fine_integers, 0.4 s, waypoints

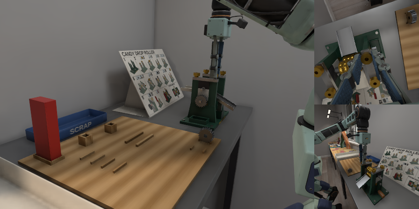R 365 -273 207, 0 0 -100, 3 100 0, 25. Base. Camera 150 548 312, 47 -84 -28, -87 -49 3
36541,-27277,20671,478,31411,-59,2456,0,0,0

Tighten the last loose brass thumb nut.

36742,-27271,20869,3483,31105,-55,1222,20,0,3
